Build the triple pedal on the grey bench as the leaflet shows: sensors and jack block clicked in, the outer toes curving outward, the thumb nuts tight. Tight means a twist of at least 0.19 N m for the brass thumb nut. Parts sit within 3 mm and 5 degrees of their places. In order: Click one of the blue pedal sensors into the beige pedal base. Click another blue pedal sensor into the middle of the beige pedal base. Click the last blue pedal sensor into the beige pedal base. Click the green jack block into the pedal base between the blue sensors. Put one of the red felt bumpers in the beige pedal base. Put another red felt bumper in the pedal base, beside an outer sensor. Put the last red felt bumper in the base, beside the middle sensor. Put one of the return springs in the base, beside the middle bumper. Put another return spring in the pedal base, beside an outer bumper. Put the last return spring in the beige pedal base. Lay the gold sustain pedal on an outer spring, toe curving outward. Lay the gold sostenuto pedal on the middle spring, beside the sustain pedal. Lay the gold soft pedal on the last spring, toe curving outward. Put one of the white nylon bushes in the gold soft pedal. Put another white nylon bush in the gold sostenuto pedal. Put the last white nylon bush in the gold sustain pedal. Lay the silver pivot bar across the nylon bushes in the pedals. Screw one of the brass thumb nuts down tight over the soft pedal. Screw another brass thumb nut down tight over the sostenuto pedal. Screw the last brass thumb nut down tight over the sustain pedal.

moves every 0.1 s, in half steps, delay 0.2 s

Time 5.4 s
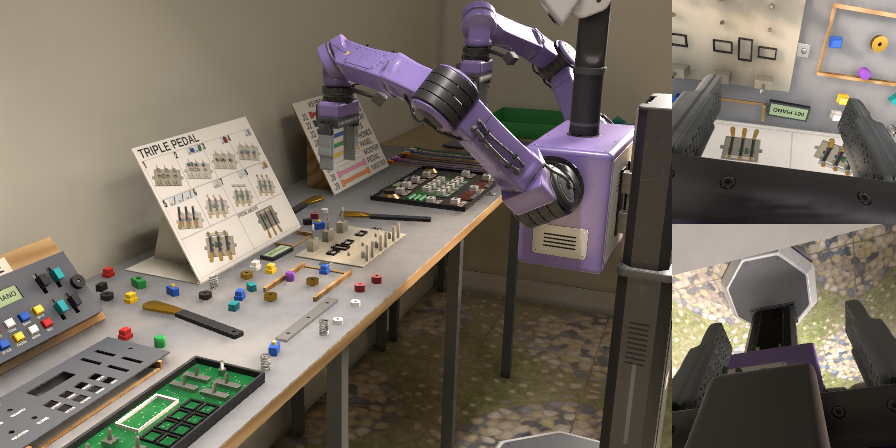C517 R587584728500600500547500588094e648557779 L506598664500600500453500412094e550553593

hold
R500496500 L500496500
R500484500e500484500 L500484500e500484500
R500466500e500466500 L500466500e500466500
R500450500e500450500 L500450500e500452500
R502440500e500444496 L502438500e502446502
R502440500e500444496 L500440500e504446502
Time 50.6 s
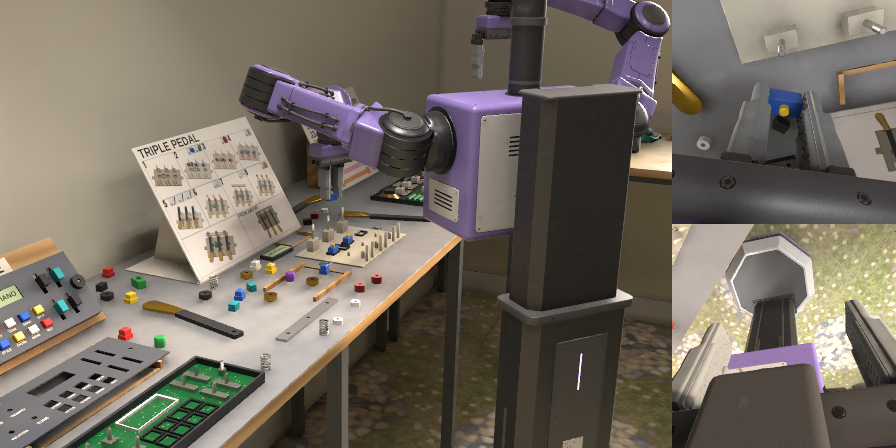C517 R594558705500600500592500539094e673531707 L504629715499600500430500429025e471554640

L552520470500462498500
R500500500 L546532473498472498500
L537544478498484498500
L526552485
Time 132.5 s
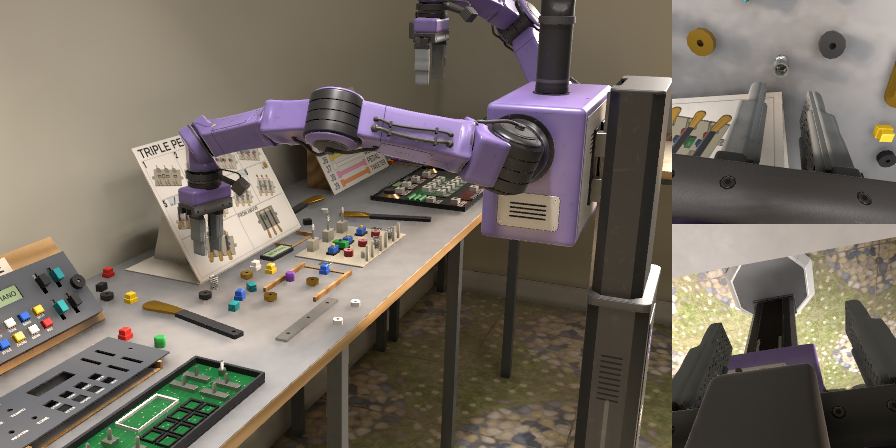C517 R554558688500600500543500590094e613531742 L441632623501600500434500425029e504558569

hold
hold
L500520502
L504540502
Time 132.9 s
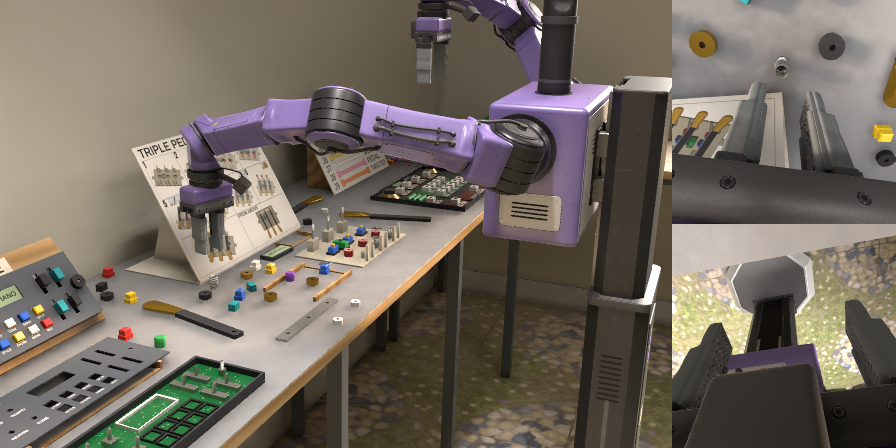C517 R555558688500600500543500590094e614531742 L442631622500600500434500425029e504558569

L504566502
L502576502
L500568502
L502548502
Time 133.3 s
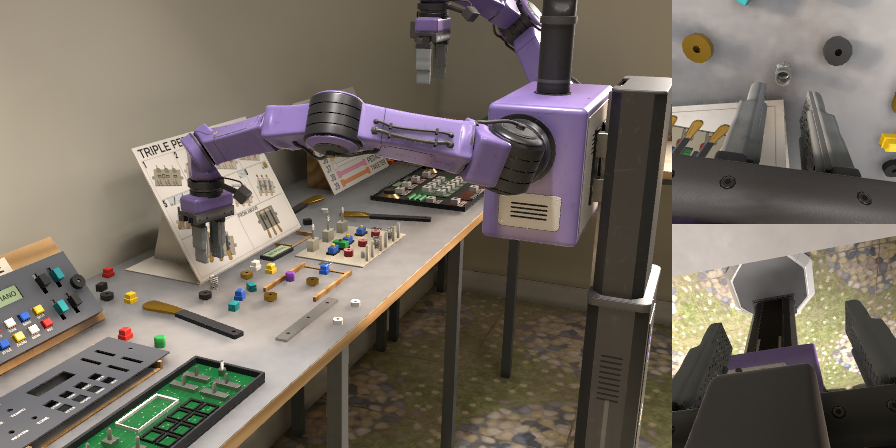C517 R556558688500600500543500590094e614531742 L442637623500600500434500425029e503560570

L502522500
hold
hold
hold
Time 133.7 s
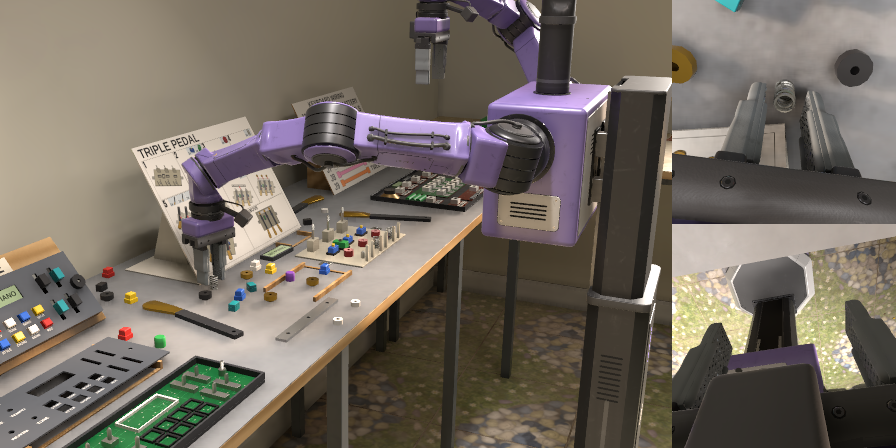C517 R555558688500600500543500590094e613531742 L442647623501600500434500425029e503564572

L500500500500500500480
hold
hold
hold
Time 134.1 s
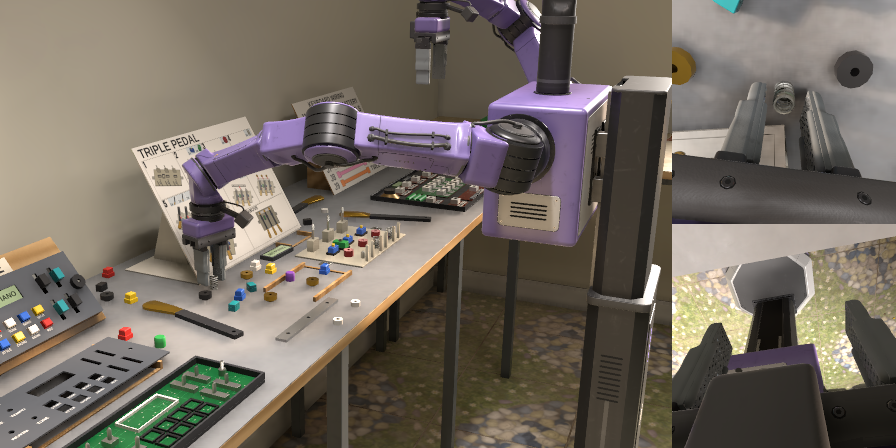C517 R555558688500600500543500590094e613531742 L442648623500600500434500425017e503564572

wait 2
L500478500
L502452502e503482490
L507426505e506468487
L519416510e510460483
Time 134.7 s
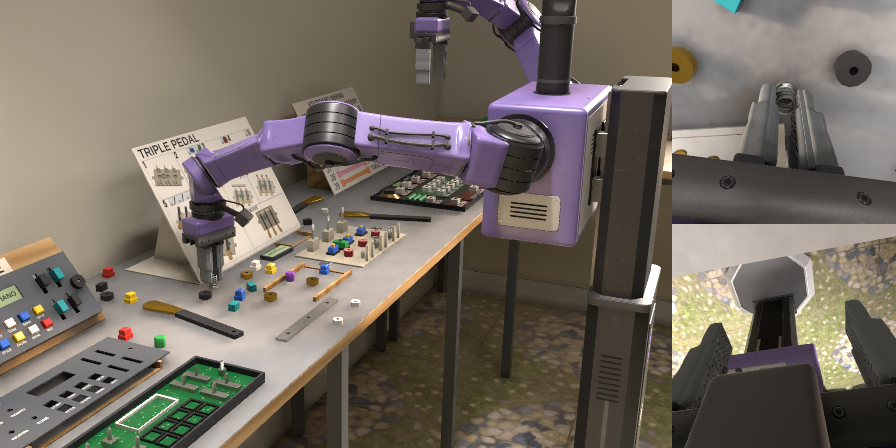C517 R555558688500600500543500590094e613531742 L442644623500600500434500425014e503563571

L534422518498498500500
L549438528
L568462538500494498500
L585480548500492498500
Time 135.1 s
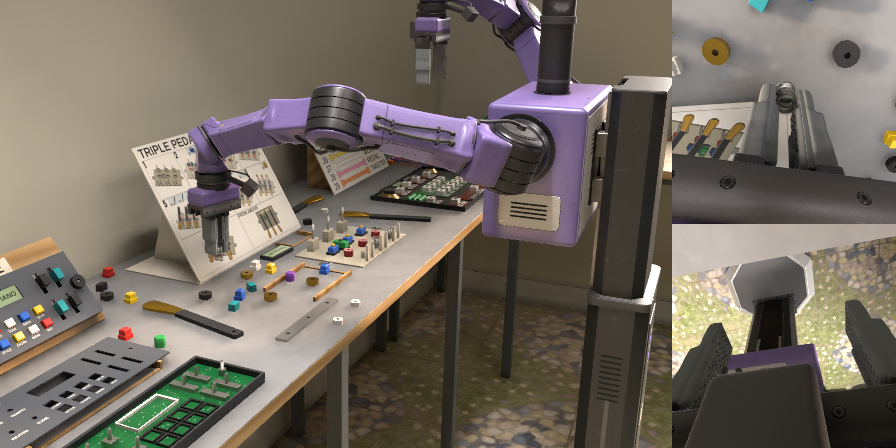C517 R555558688500600500543500590094e613531742 L448630626500600500435500424014e505555568

L607494561500488498500e512466499
L624498571500486500500e513464512
L636500579500484498500e513462522
L642500579500482498500e516458536
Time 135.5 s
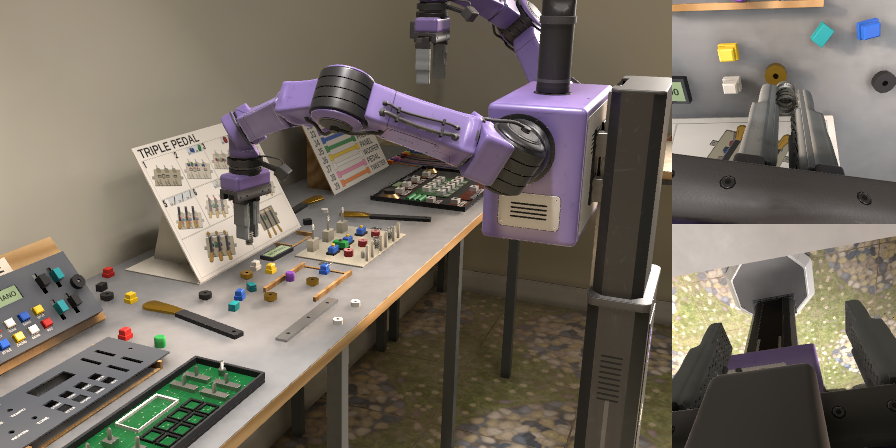C517 R555558688500600500543500590094e613531742 L466628636500600500440500420014e507548568

L643500582500482498500e518458549
L642500579500482498500e521460559
L640502579500484498500e522464567
L634506577500486498500e523468573
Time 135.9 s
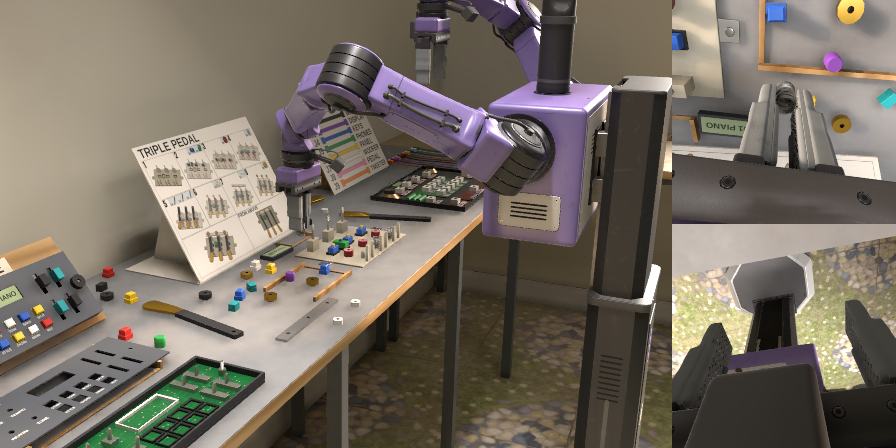C517 R555558688500600500543500590094e613531742 L488628649500600500448500415014e510542573

L617514566500490500500e522480571
L594524554
L560534535502496498500
L534538520502498498500
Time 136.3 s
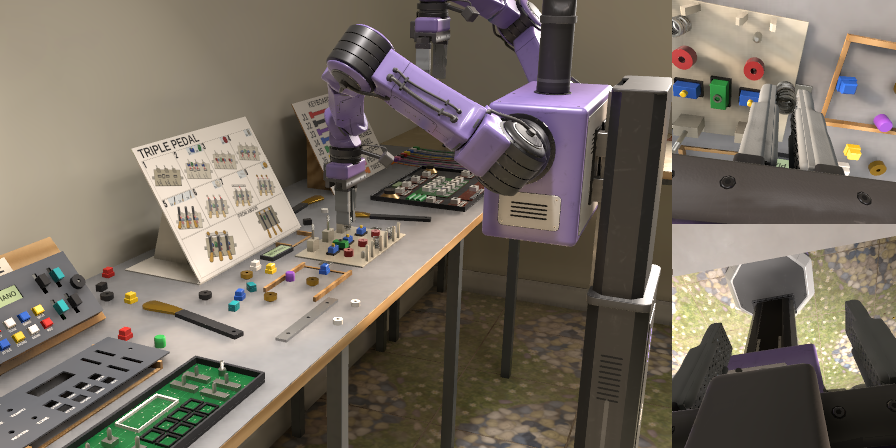C517 R556558688500600500543500590094e613531742 L513630662499600499455499411014e515536589

L513528508
L504514500
hold
hold
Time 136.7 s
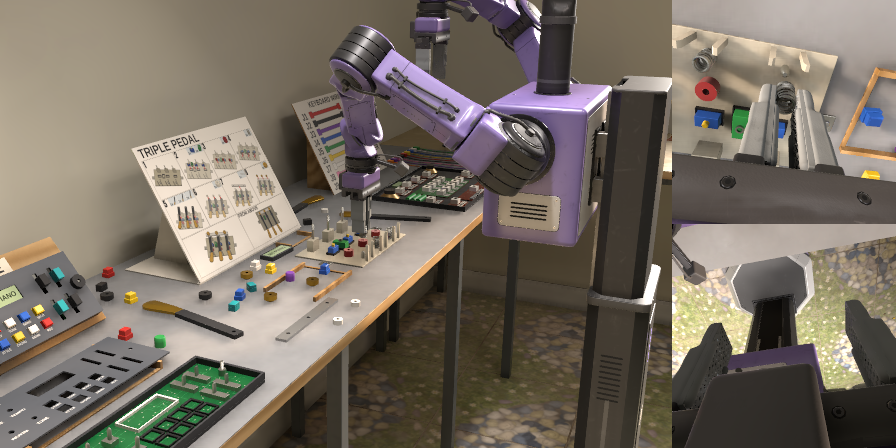C517 R555558688500600500543500590094e613531742 L517635665500600500456500410014e516537593

hold
L498516500
L498528500
L498528500
hold
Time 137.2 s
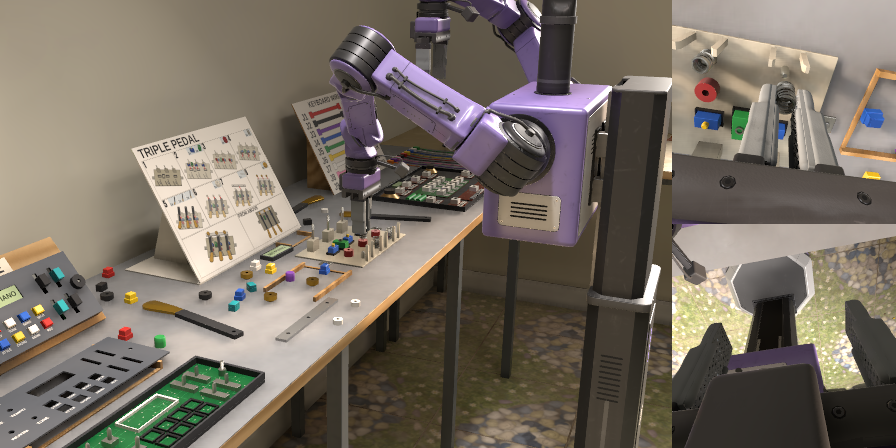C517 R555558688500600500543500590094e613531742 L517637665500600500456500410014e515538594

hold
hold
hold
L502500500
L502504500500502500500
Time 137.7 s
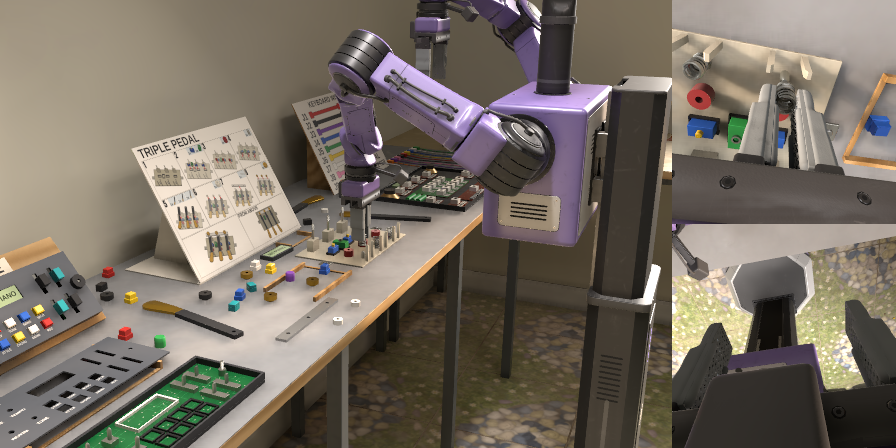C517 R555558688500600500543500590094e613531742 L517639665500600500456500410014e515538594

L502508500
L500512500
L500512500
L500512500
L500512500e494510499
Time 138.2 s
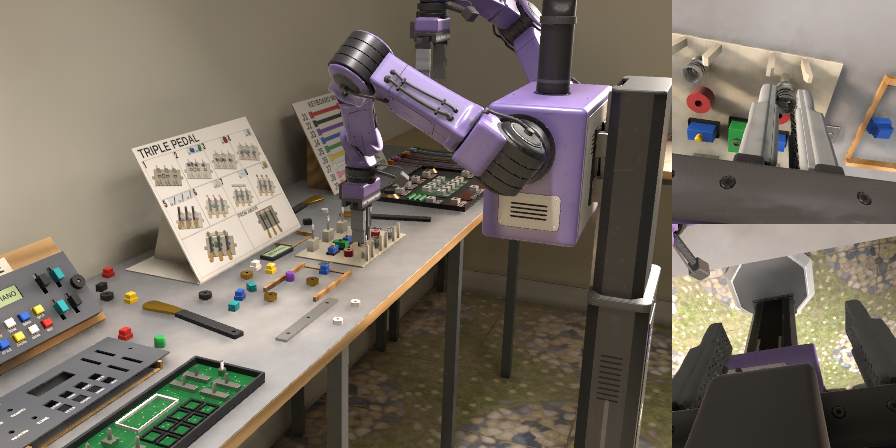C517 R555558688500600500543500590094e613531742 L517641665500600500455500411014e515539595

L500514498
L500514498
L500514500
L500512500
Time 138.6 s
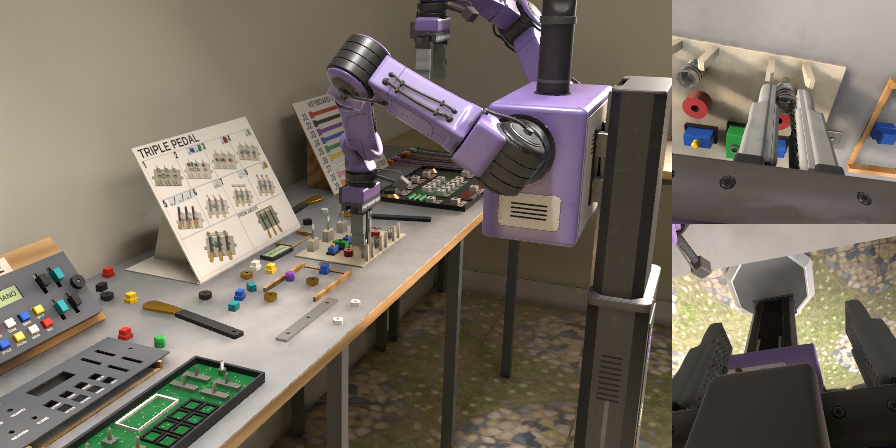C517 R555558688500600500543500590094e613531742 L517643665500600500455500410014e514541595

L500512500
L500512500
L500512500
L500508500
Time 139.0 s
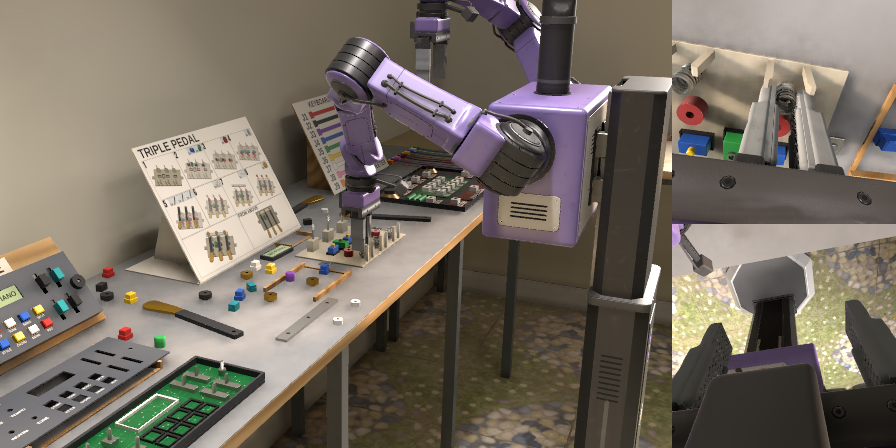C517 R555558688500600500543500590094e613531742 L517645665500600500455500411014e514542596

L500504500
hold
hold
L500502500500500500510
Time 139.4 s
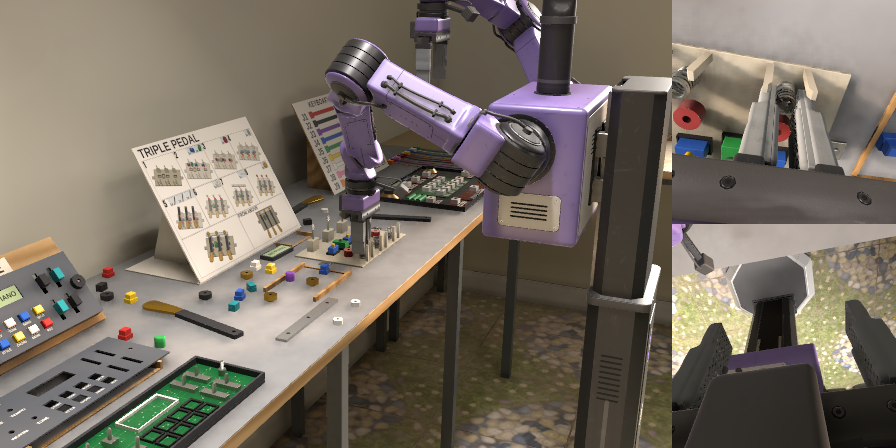C517 R555558688500600500543500590094e613531742 L517647665500600500455500410014e514542597

L500502500500500500506
hold
hold
hold
hold
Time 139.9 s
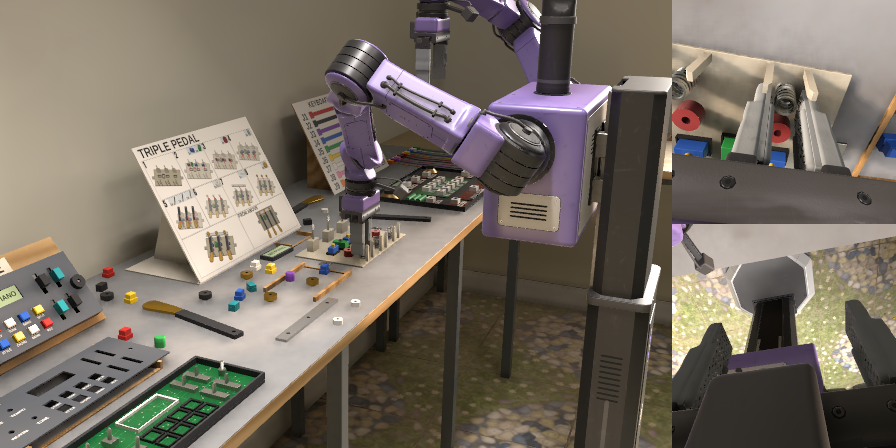C517 R555558688500600500543500590094e613531742 L517647665500600500455500410020e514543597

L500478500
L498454498500500500515
L492432487e505468460
L483426472e503468444
L468436448500502500500e499474427
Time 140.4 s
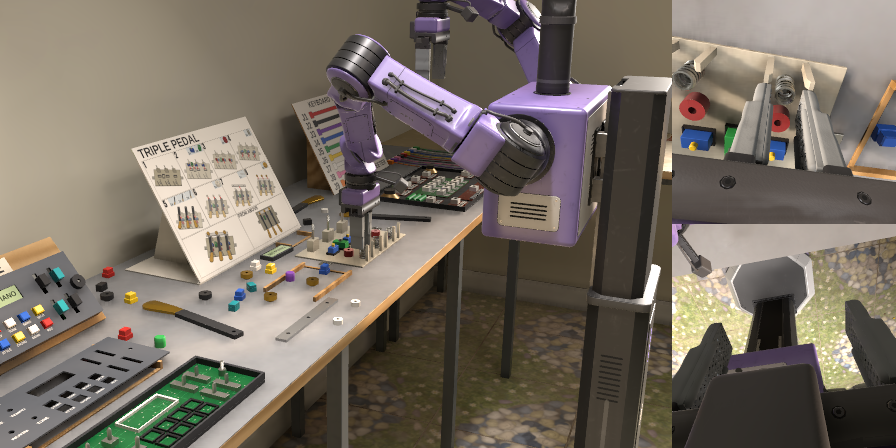C517 R555558688500600500543500590094e614531742 L517642665500600500455500411035e514541596

L453456426e496482413
L438478400500504500500e492496396
L426492382498506500500e492510382
L419500369498510500500e497520375
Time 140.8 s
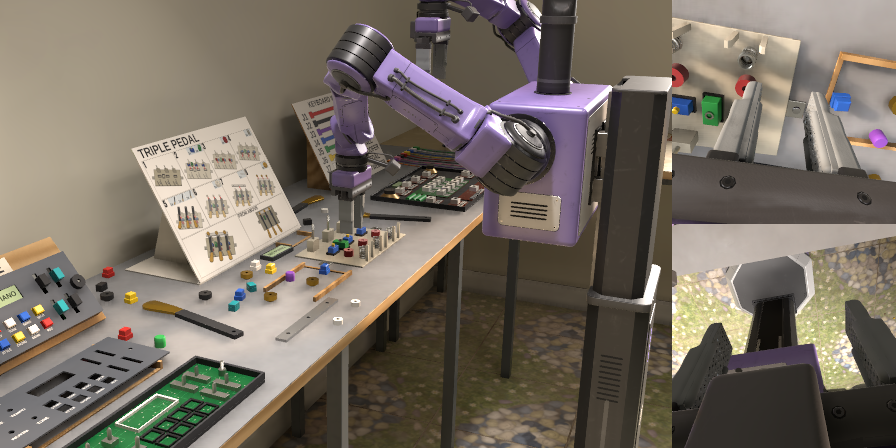C517 R555558688500600500543500590094e614531742 L511631655500600501454500411035e514535583

L416502365498510500500e505528374
L414502365498510500500e513534377
L414502365498510500500e520540384
L414502365498510500500e525544392
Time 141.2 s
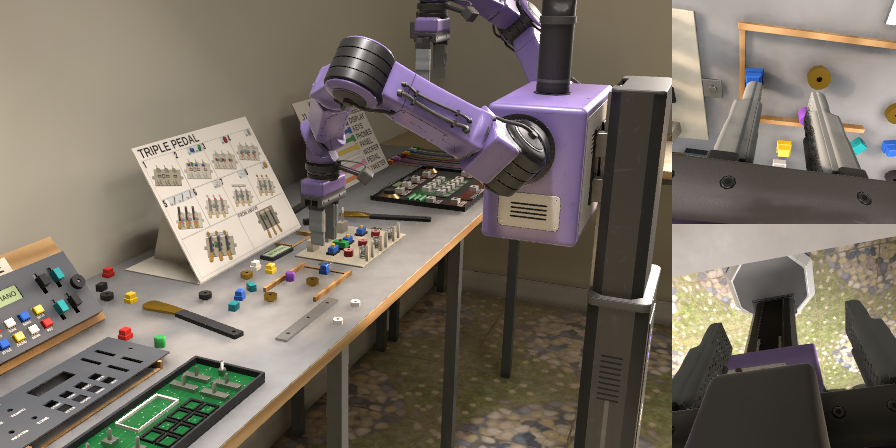C517 R555558688500600500543500590094e614531742 L494631629500600501449501414035e514540555

L416502365498510500500e530544403
L416502365498512500500e531548413
L414502365498510500500e531548425
L414502363498510500500e530546437
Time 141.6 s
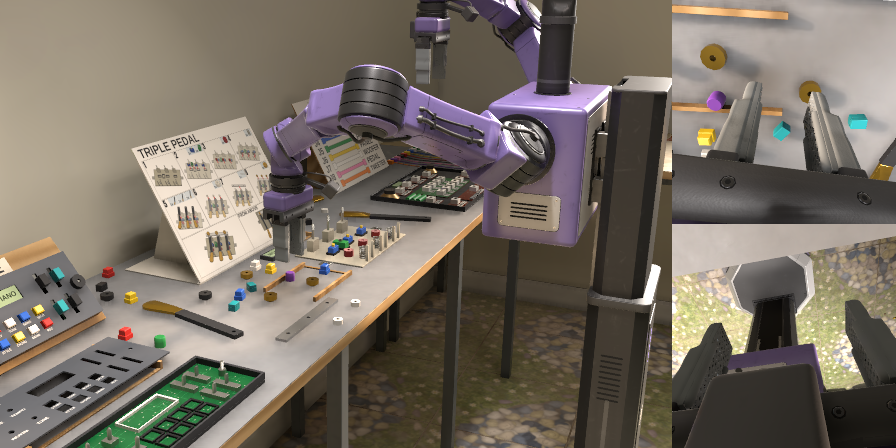C517 R555558688500600500543500590094e614531742 L480631608500600501444501417035e517546540

L416504365498508502500e524542453
L422512376498508502500e516536468
L433520391498506502500e508528481
L453530424e499520494
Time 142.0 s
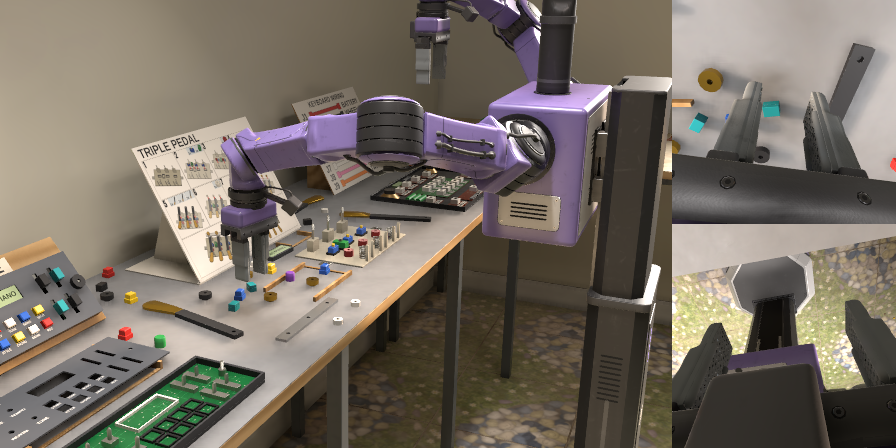C517 R555558688500600500543500590094e614531742 L463631581500600501438501421035e523557526

L471534454e496514500
L488526480e494508503
Le498506500
hold
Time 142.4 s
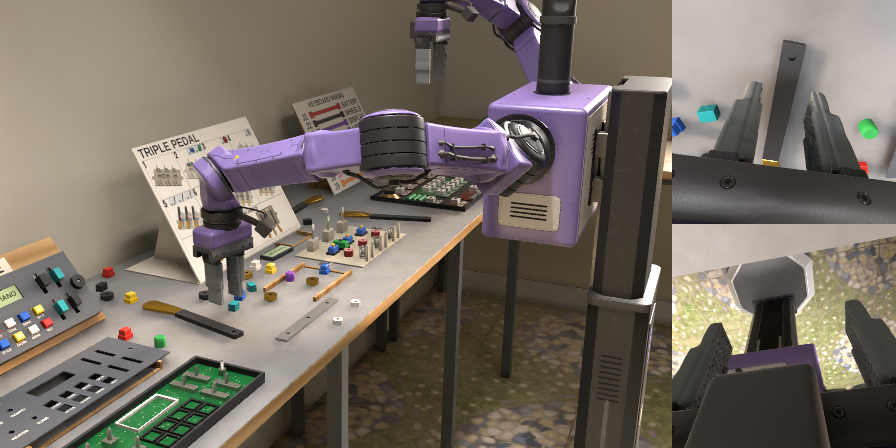C517 R555558688500600500543500590094e614531742 L456636571500600501437501422035e523559525

L500500500
hold
L498504502
L493518505
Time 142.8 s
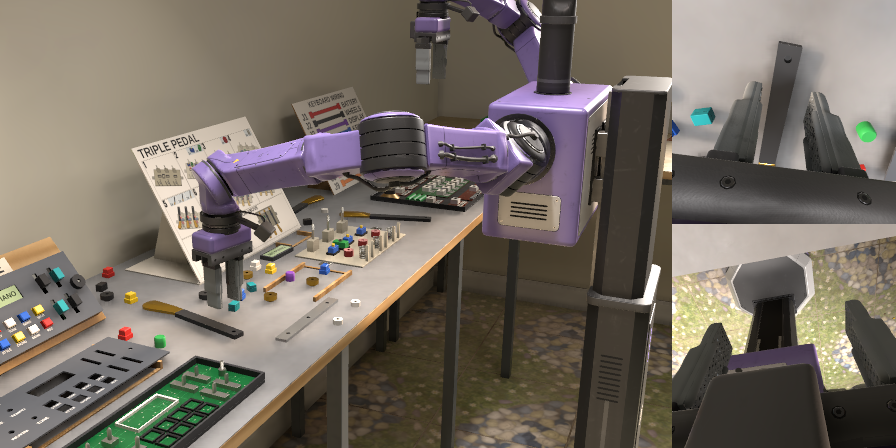C517 R555558688500600500543500590094e613531742 L456637571500600500437500422035e523560525

L487536510
L487550510
L491554507
L496550503500502500500
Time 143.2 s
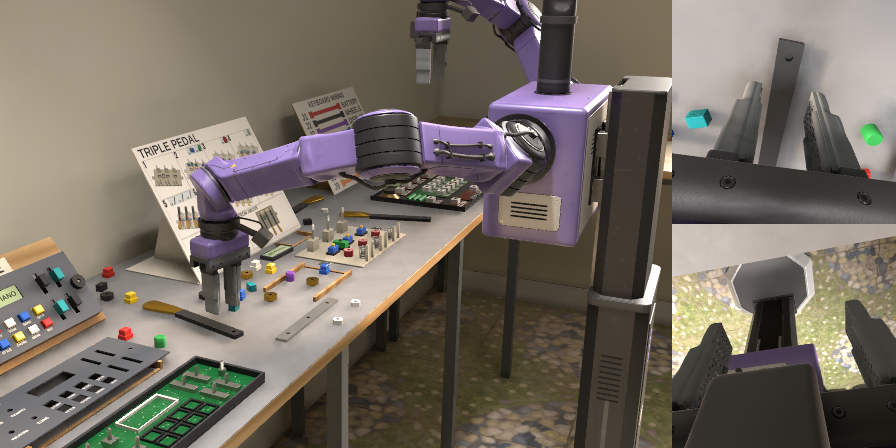C517 R555558688500600500543500590094e613531742 L454642572500600500437500422035e520560528

L498542500
L500526500
hold
L500502500
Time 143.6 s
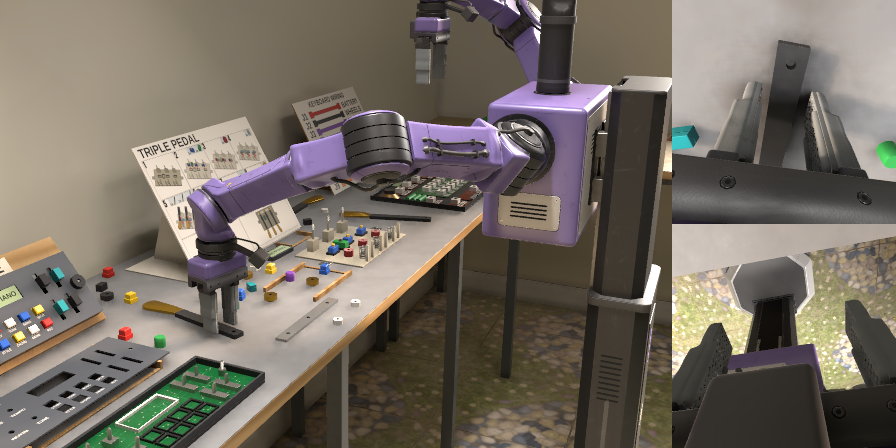C517 R555558688500600500543500590094e613531742 L454651572500600500437500423035e518561531

hold
L500500500500500500464
hold
hold
hold
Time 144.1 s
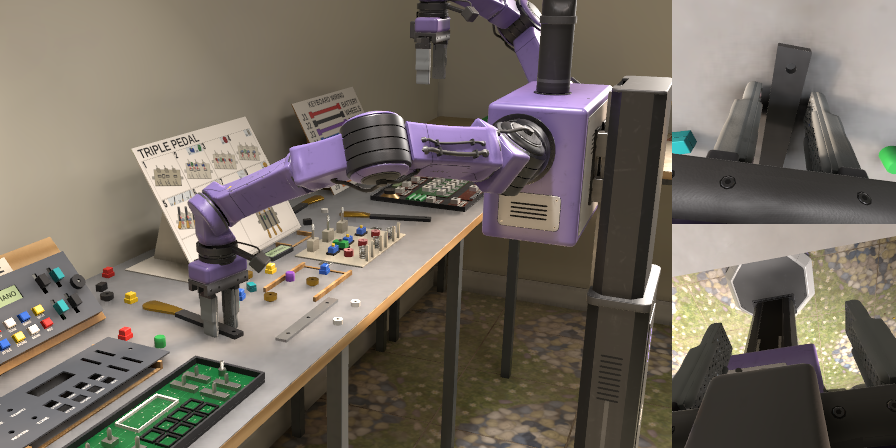C517 R555558688500600500543500590094e613531742 L454651573500600500437500423021e518561531

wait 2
L502476500
L502448504
L506416515e516482486
L512402532500504500500e515474492
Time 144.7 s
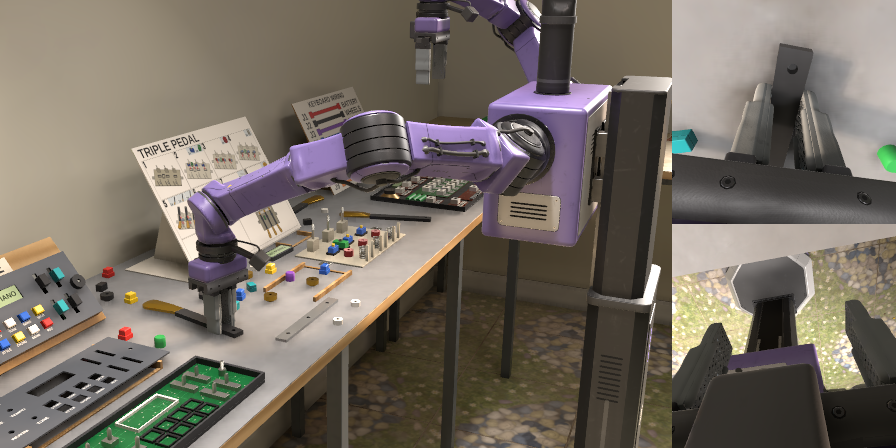C517 R555558688500600500543500590094e613531742 L454649572500600500437500423021e518561531

L524414555500516500500e508474501
L536440583500532500500e496472518
L551470613500550500500e484474532
L558486636500568500500e472476549
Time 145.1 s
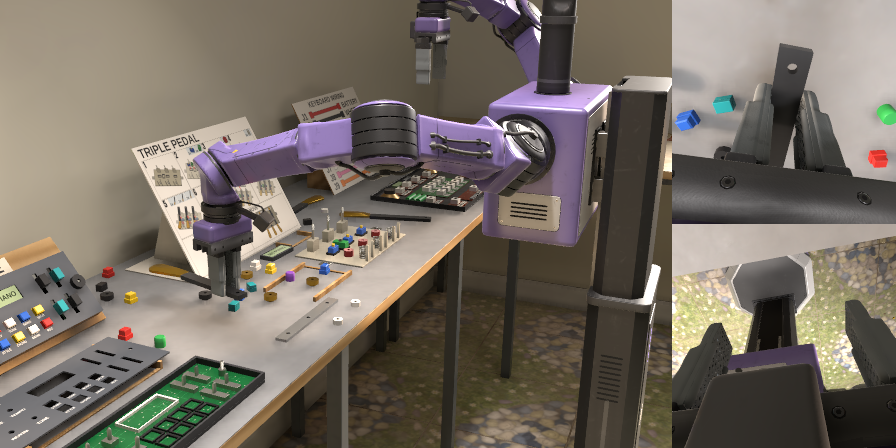C517 R555558688500600500543500590094e613531742 L458633581500600500430500429021e520556530

L565496649500582500500
L568498653502592500500
L568500653502600500500e462486582
L568498653504606500500e461498588
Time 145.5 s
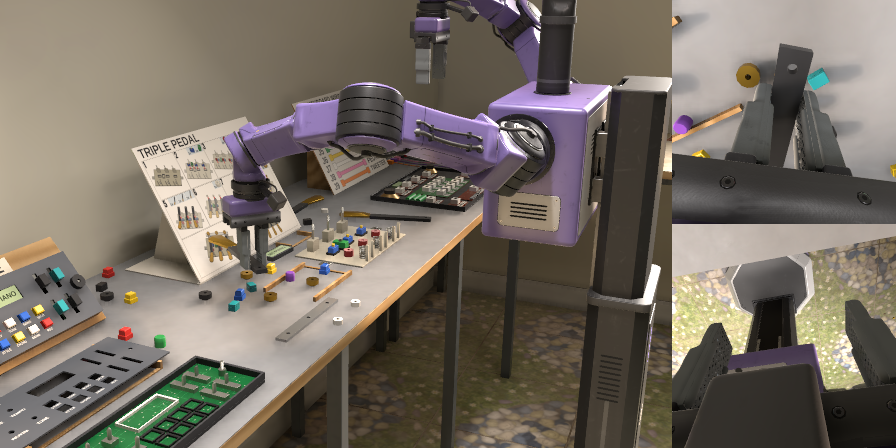C517 R555558688500600500543500590094e613531742 L469631607500600499405500469021e514551542

L566498651504610498500e465502592
L565498649504610498500e468508601
L565500647502610500500e473512608
L565500647502612500500e478520612
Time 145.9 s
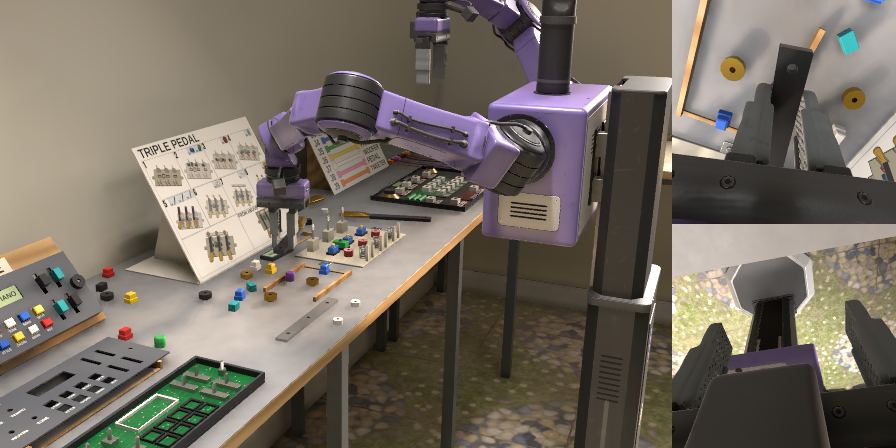C517 R555558688500600500543500590094e613531742 L480631631500600499404501528021e509550554

L565498649504612500500e484528617
L564498651504610498500e493532622
L566498653504608498500e503538627
L568500655504604498500e516540633
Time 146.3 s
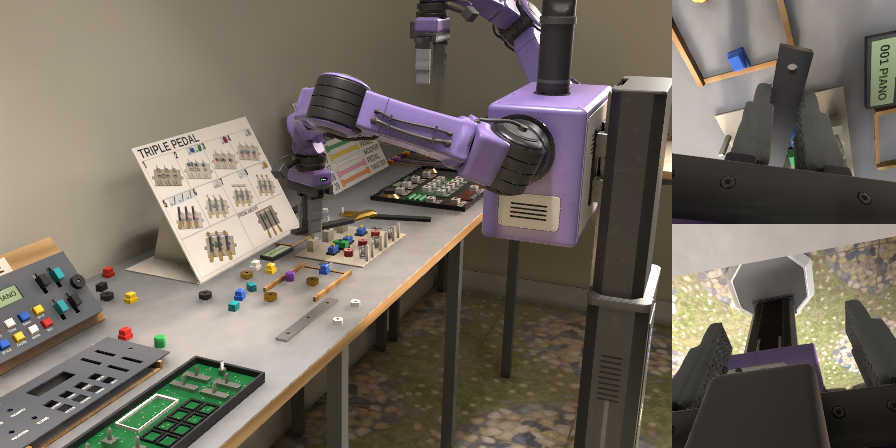C517 R555558688500600500543500590094e613531742 L492631657500600498446501584021e505553575

L568500655504598500500e530544637
L566500653504588500500e546544638
L563500643502574500500e559544628
L555502626502560500500e567542615
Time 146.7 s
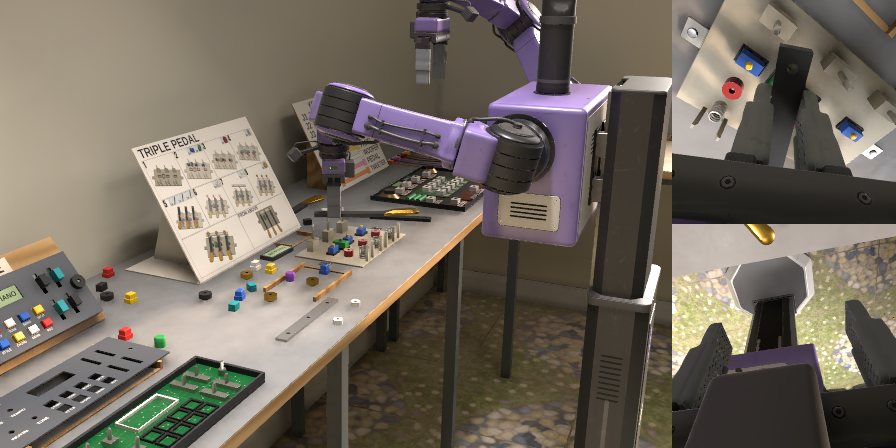C517 R555558688500600500543500590094e613531742 L504631685500600499507501600021e508560600

L541508592502542500500
L525512557502526500500
L509510525
L501504508
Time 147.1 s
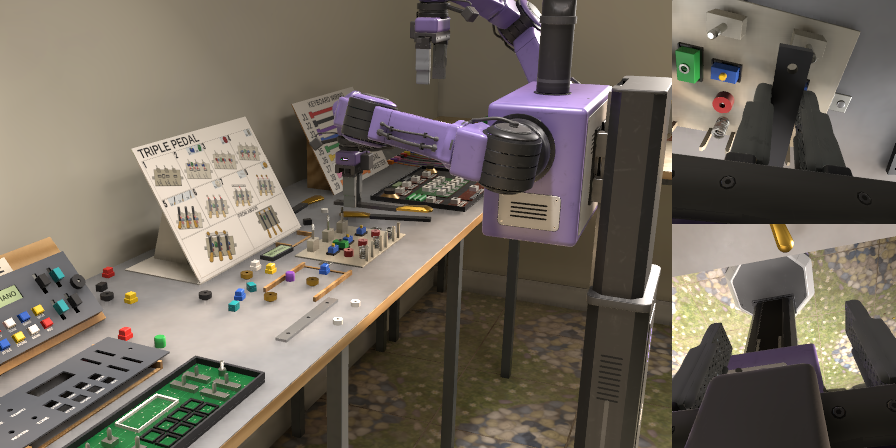C517 R555558688500600500543500590094e613531742 L514632706500600499542501591021e520567622

hold
L500498500500500498500
L500498500
hold
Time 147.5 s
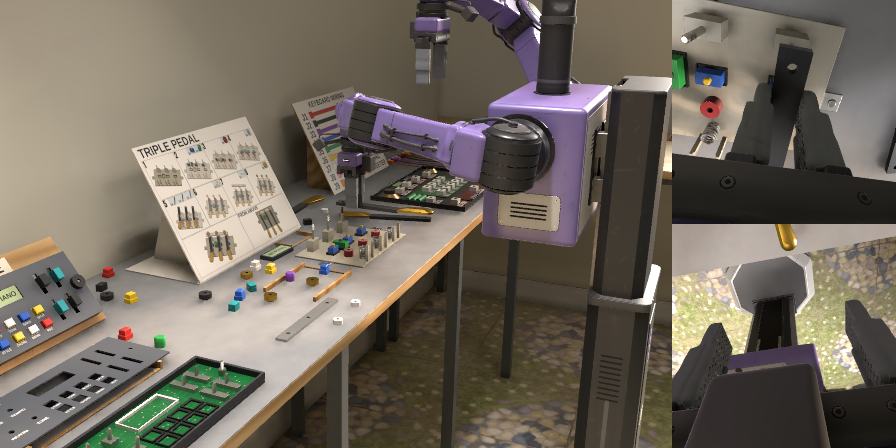C517 R555558688500600500543500590094e613531742 L515633708500600500545500590021e522569625

hold
L498502500
L496504502500498500500
L498506502
L500508500
